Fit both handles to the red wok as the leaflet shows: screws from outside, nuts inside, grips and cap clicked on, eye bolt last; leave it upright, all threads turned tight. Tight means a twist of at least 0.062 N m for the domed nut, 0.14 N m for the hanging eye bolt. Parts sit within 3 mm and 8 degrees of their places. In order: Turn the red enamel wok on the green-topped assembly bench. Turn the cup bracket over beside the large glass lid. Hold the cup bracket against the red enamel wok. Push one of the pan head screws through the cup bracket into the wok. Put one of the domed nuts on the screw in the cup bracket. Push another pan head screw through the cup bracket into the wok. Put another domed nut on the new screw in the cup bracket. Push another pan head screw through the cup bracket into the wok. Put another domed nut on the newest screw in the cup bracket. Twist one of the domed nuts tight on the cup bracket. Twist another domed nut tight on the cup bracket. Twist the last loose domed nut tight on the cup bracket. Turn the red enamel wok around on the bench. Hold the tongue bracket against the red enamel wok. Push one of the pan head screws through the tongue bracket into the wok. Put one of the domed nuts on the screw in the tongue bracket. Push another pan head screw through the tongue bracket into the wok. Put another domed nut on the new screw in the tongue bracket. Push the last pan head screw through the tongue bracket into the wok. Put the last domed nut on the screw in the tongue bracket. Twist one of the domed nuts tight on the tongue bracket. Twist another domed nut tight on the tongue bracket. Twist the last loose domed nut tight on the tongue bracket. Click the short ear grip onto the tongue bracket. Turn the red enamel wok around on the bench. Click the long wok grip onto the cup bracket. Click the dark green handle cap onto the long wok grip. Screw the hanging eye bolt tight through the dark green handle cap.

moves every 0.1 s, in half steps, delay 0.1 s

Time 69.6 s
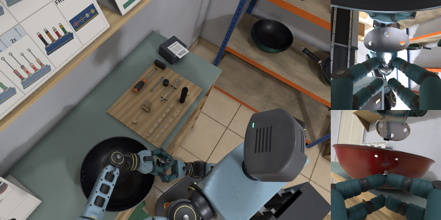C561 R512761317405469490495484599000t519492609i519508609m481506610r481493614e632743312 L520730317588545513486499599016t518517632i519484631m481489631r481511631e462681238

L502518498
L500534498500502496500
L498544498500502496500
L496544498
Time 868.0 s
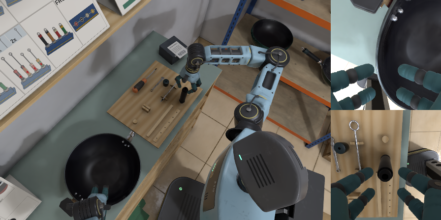C561 R545729408500600500581500442036t519474631i519526631m481526631r481474631e621673403 L458743279501598518504482598028t519522609i519478609m481478609r481522609e485666201

L502498498
L505496508502498498500t500506503i500494503m500494503r500506503
L510490523505494492500
L518482550509488485500t500505503r500505503
L528472577514480475500
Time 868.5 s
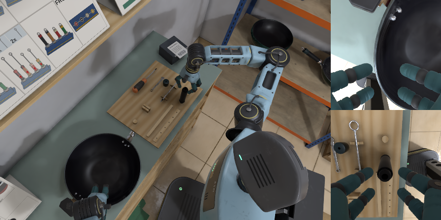C561 R545729408500600500581500442036t519474631i519526631m481526631r481474631e621673403 L459742281502598518503482598036t519526611i519474611m481475611r481526611e484666202

L536468597517476467500i500499501
L539466608521472462500
L541470614521470458500
L543474616524468454500
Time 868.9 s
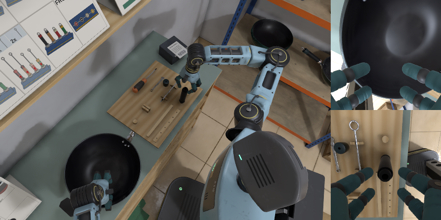C561 R544729408500600500581500442036t519474631i519526631m481526631r481474631e621673403 L464738295514595527488475596040t519528612i519472612m481472612r481528612e481666210

L543482616524468450500
L543488614524466446500e483536559
L541496612525466444500e485548559
L539502610523466442500
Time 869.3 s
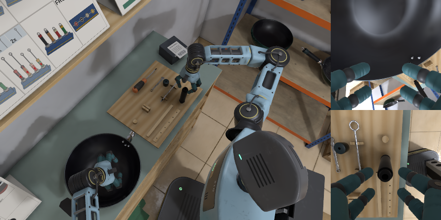C561 R545729408500600500581500442036t519474631i519526631m481526631r481474631e621673403 L471734314532585542464470588040t519528612i519472612m481472612r481528612e477671220

L537508607521466439500
L538514605521466439500
L538520601519466437500
L536524597517466437500
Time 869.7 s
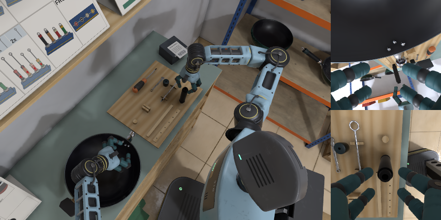C561 R545729408500600500581500442036t519474631i519526631m481526631r481474631e621673403 L477735332548566557440477577040t519528612i519472612m481472612r481528612e476680230

L533524587515468441500
L526520570512474451500
L518514548509482465500
L510508525
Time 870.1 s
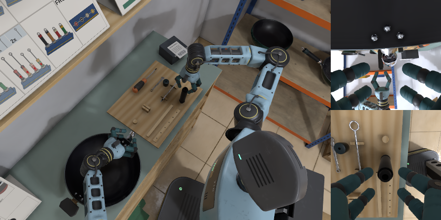C561 R545729408500600500581500442036t519474631i519526631m481526631r481474631e621673403 L482737346555547569425492565040t519528612i519472612m481472612r481528612e477693239

L505504508503494490500
hold
hold
hold
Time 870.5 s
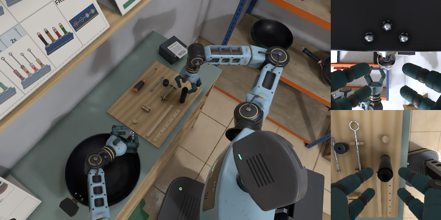C561 R545729408500600500581500442036t519474631i519526631m481526631r481474631e621673403 L484739351556538574420500560040t519528612i519472612m481472612r481528612e478697241

R502508498t500504499i500496499m500496499r500505499 L504500502t500499499i500502499m500502499r500498499
R500518498t500511497i500485496m500485496r500515496 L507504507t500494498i500508497m500508497r500492497
R500538498t500505499i500494499m500494499r500507499 L511508511t500498499i500502499m500502499r500498499
R500552498502498498500t500511497i500484495m500484495r500516495 L515512515t500494497i500508496m500508496r500492496
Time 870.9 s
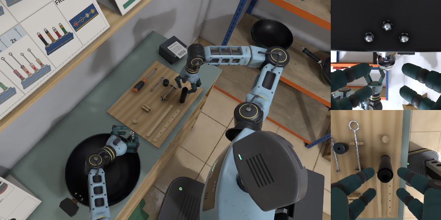C561 R545730408500600500581500442028t519478630i519522630m481522630r481479630e621673403 L484739351556537574420500560036t519527611i519474612m481474611r481526612e478697241

R500568498t500495502i500506502m500506502r500494502 L517512517t500501499i500498499m500498500r500502499
R500576496r500492502 L515512517m500498500
R500578496t500493502 L513508513
R500576496 L509504509
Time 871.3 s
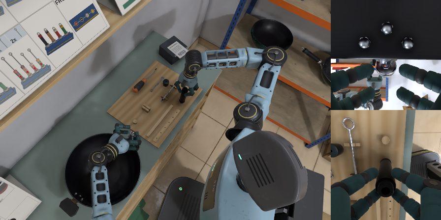C561 R544740408501600500582499442023t519480631i519518630m481518630r481482630e620674404 L486741354556537574420500560031t519524610i519477610m481477610r481523609e479699244

R502566498 L506502502
R502552498 Lm500499500
R502534498
R502520496
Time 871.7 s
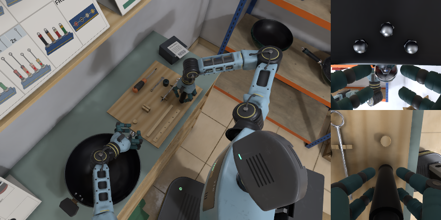C561 R544752408501600500582499442030t519477631i519523631m481523631r481477631e617675405 L487742356556537574420500560034t519525610i519475610m481475610r481525610e480699245

hold
hold
R500500498
hold
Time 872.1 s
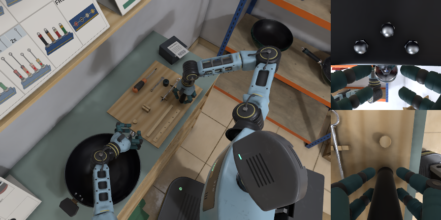C561 R544755408501600500582500442030t519477631i519523631m481523631r481477631e617675405 L487742356556537574420500560034t519525610i519475610m481475610r481525610e480699245

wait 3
Rt500505500i500495500m500495500r500505500 Lt500496499i500504499m500504499r500496499
hold
Rt500505500i500495500r500505500 Lt500496499i500504499m500504499r500496499
Rt500505500i500495500m500495500r500505500 Lt500495500i500505500m500505500r500495500
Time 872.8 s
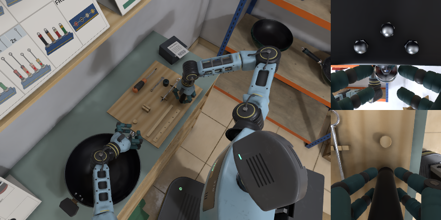C561 R544755408501600500582500442022t519481631i519519631m481519631r481481631e617675405 L487742356556537574420500560028t519522609i519477609m481477609r481523609e480699245

Rt500505500i500495500m500495500r500505500 Lt500495500i500505500m500505500r500495500
Rt500505500i500495500m500495500r500505500 Lt500501500i500505500m500505500r500495500
Rt500505500i500495500m500495500r500505500 Lt500501500i500499500m500505500r500495500
Rt500505500i500495500m500495500r500505500 L502498498m500505500r500495500
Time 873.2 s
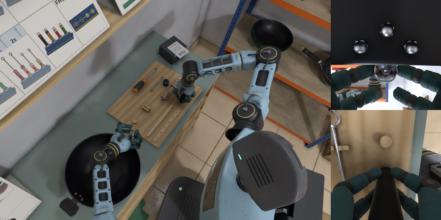C561 R544755408501600500582500442011t519487631i519514631m481514631r481486631e617675405 L487742356556537574420500560024t519521610i519480610m481483609r481517609e480699245

Rt500506500i500495500m500495500r500505500 Lm500505500r500495500
Rt500501500i500499500m500495500r500502500 Lm500505500r500495500
Rt500511494i500483492m500484492r500516492 Lm500505500r500495500
Rt500521487i500468479m500469480r500531480 Lm500505500r500495500
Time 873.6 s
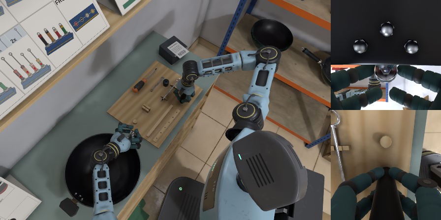C561 R544755408501600500582500442006t519490632i519512632m481511632r481489632e617675405 L487742356556537574420500560026t519521610i519479610m481488609r481512609e480699245

Rt500525483i500463473m500465474r500536473 Lm500505500r500495500
Rt499518490i500473482m500474483r500527482 Lm500505500r500495500
Rr500524484 Lt500497498i500505498m500503498r500497498
Rm500477485 Lt500490494i500514491m500510491r500490491
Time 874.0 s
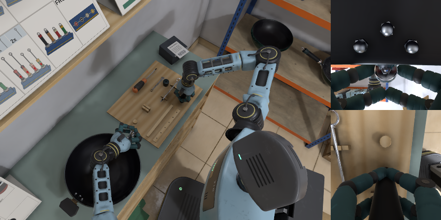C561 R544755408501600500582500442000t520495628i519506629m481504628r481496628e617675405 L487742356556537574420500560026t519521610i519479609m481493609r481507609e480699245

Lt500485489i500521484m500516483r500484483
Lt500485488i500521482m500517481r500483482
Lt500485489i500521482m500517483r500483483
Lt500486490i500521483r500484485
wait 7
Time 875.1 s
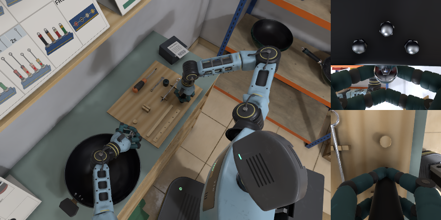C561 R544755408501600500582500442000t520495629i519507629m481504628r481496628e617675405 L487742356556537574420500560020t519518607i519482608m481495606r481505606e480699245

R500494498
R500488498
R500482498
R502476498
R502470496t499518490i500472481m500475483r500525483
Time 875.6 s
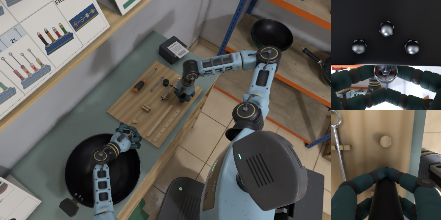C561 R544753408501600500582500442000t520495629i519507629m481504628r481496628e617675405 L487742356556537574420500560020t519518607i519482608m481495606r481505606e480699245

R502466496t498520487i500468477m500472479r500529479
R500460498t498523485i500465473m500469475r500532475
R500456498t498518489i500471480m500475482r500526482
R502458498i500473482m500475483r500525483
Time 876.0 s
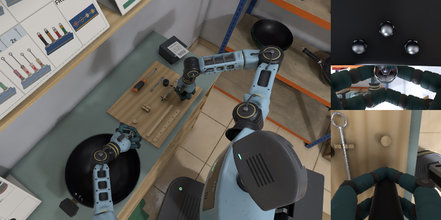C561 R544748408500600501582500442000t520497628i519506629m481503628r481497628e618674404 L487742356556537574420500560020t519518607i519482608m481495606r481505606e480699245

R502464496t498519488i500469478m500472479r500528479
Rt498522486i500466474m500469475r500531475
R500488496t498523485i500465472m500468473r500533473
R500494498i500465471m500468473
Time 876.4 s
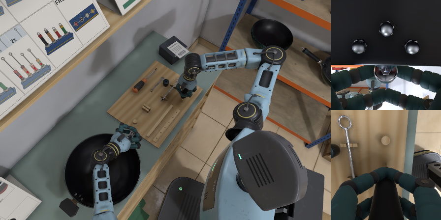C561 R544743408500600501582500442000t520497628i519505629m481503628r481497628e619673404 L487742356556537574420500560020t519518607i519482608m481495606r481505606e480699245

hold
hold
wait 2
R495496494492506501500
R487494487482512503500
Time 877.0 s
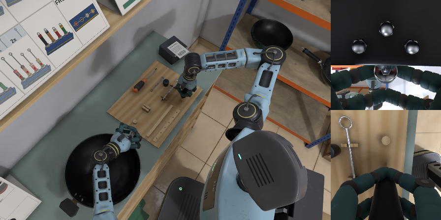C561 R544743408501600500582500442000t520497628i519505629m481503628r481497628e619673404 L487742356556537574420500560020t519518607i519482608m481495606r481505606e480699245

R474492480470522504500
R464490473457530505500
R456488468452536504500
R455488466448540504500
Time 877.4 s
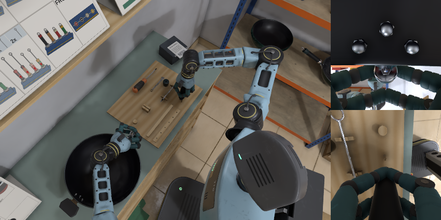C561 R541742405499599487576492435000t520498628i519505629m481503628r481497628e617675405 L487742356556537574420500560020t519518607i519482608m481495606r481505606e480699245

R453488466446540502500 Lt500486491i500521482
R455488466446542500500
R453488466446544498500
R453488464446546496500
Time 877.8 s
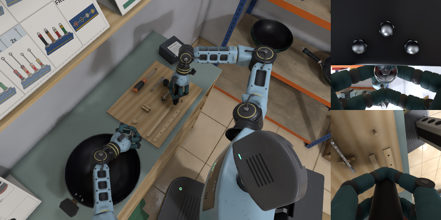C561 R533740400492591459560472425000t520498628i519505629m481502628r481497628e612678407 L487742356556537574420500560020t519518608i519482608m481495606r481505606e480699245

R453488464446546494500
R451488462445546491500
R451488462445548489500
R451488460445550487500
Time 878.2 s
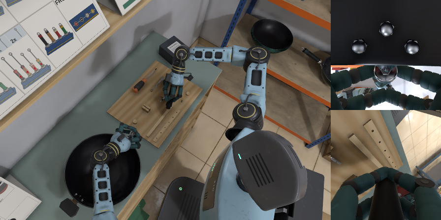C561 R525738394482576437540447425000t520498628i519505629m481502628r481497628e608680409 L487742356556537574420500560020t519518608i519482608m481495606r481505606e480699245

R451488460445550486500
R451488460443550483500
R449488458443550481500
R449490456443552479500
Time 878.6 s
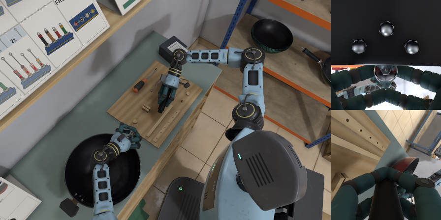C561 R516736387468556424515423437000t520498628i519505629m481502628r481497628e605683409 L487742356556537574420500560020t519518608i519482608m481495606r481505606e480699245

R449490456446550478500
R451492456448546478500
R456498454459536483500
R462504455471526490500
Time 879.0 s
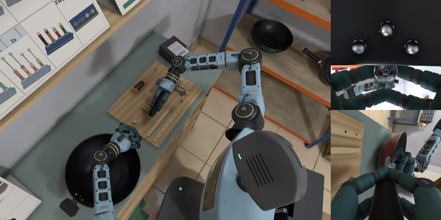C561 R508734381452537420491408463000t520498628i519505629m481502628r481497628e604685410 L487742356556537574420500560020t519518608i519482608m481495606r481505606e480699245

R469506459
R479506468494506498500
R488504479
hold
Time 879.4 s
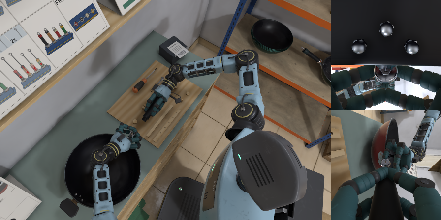C561 R501735375445529422483404477000t520498628i519505629m481502628r481497628e601687410 L487742356556537574420500560020t519518608i519482608m481495606r481505606e480699245

hold
hold
R499498492
R495500488500502500500
R488504481
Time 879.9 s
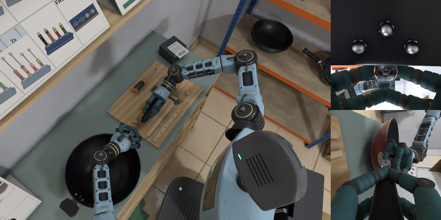C561 R501735374445529422482404477000t520498628i519505629m481502628r481497628e601688410 L487742356556537574420500560020t519518608i519482608m481495606r481505606e480699245

R482506474500502502500
R478508470502502502500e480508502
R479508468502504502500e480506502
R482506472
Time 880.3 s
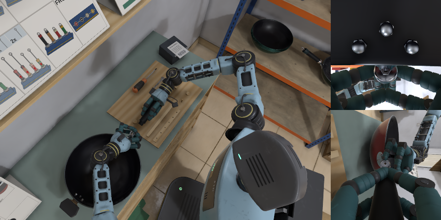C561 R498736371444529422482404477000t520498628i519505629m481502628r481497628e599689410 L487742356556537574420500560020t519518608i519482608m481495606r481505606e480699245

R488504477
R489504481500498498500
R487504483500494498500
R485506483498488496500
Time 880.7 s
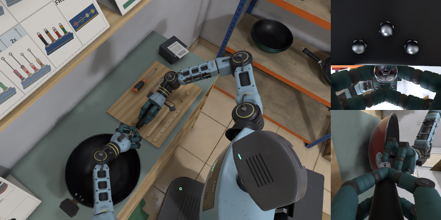C561 R495738367443529423483404477000t520498628i519505629m481502628r481497628e597690410 L487742356556537574420500560020t519518608i519482608m481495606r481505606e480699245

R485504485498484496500
R485504487498484494500
R487502489498484496500
R491502489498488496500
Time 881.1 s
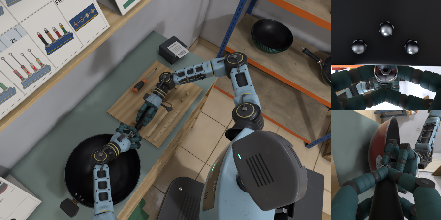C561 R493739365450529419482404477000t520498628i519505629m481502628r481497628e591692410 L487742356556537574420500560020t519518608i519482608m481495606r481505606e480699245

R493502491
R495502492
R497500492 Lt500487492i500521481
R496500494
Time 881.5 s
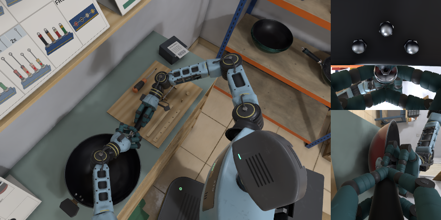C561 R491739363455529416482405477000t520498628i519505629m481502628r481497628e587694410 L487742356556537574420500560020t519518608i519482608m481495606r481505606e480699245

hold
R496500496
R496498498
R496498498500502502500
